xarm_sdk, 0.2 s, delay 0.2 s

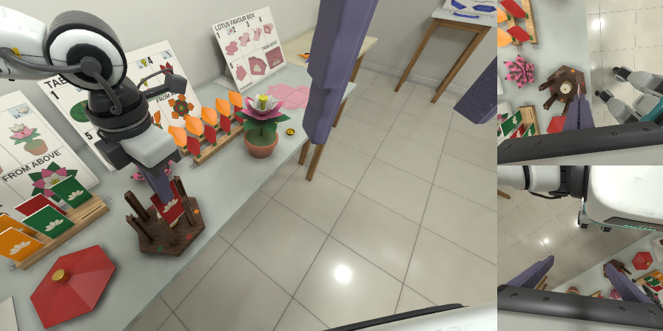R 263 -155 448, 0 0 -100, 0 100 0, 128. L 402 105 200, 0 0 -100, -72 -69 0, 2. Base. Camera 147 -14 543, 65 -12 -75, -18 -98 0
right.set_servo_cartesian([262.6, -155.2, 448.4, 180.0, 0.0, 180.0])
right.set_gripper_position(850)
left.set_servo_cartesian([402.0, 105.3, 199.8, 179.9, 0.1, -46.1])
left.set_gripper_position(12)
base.move(0.0, 0.0, 0.0)

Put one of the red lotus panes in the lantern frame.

right.set_servo_cartesian([262.4, -155.4, 448.6, 180.0, 0.0, 180.0])
left.set_servo_cartesian([401.9, 104.7, 134.4, 179.9, -0.1, -46.2])
left.set_gripper_position(2)
